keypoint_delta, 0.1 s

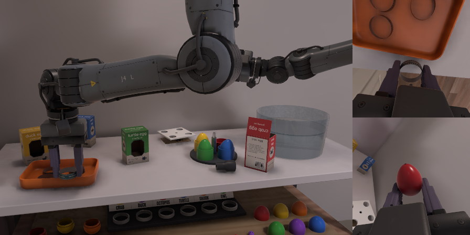R 126 94 1092, -96 -9 25, 21 -81 54, 39. L -258 316 713, 0 100 -1, 99 0 14, 42. Base. Camera 371, 0 25 97, 100 0 0

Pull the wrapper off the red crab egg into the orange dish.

R500500500509468521492531479 L495490519492500487512500491 B500500500
